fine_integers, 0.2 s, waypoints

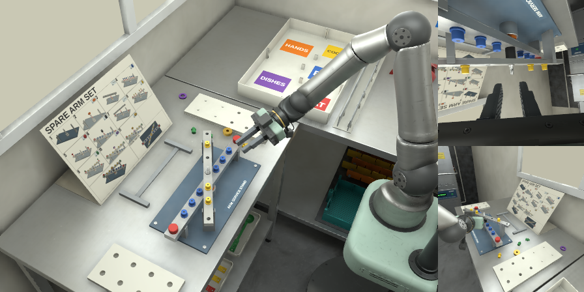R 516 90 161, 49 77 -41, -84 54 1, 25. Camera 168 891 1089, 32 -60 -73, -88 -48 0
51612,9011,16116,-9742,18009,6421,2480

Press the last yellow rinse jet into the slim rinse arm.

52418,3567,13271,-9824,18511,6092,2480
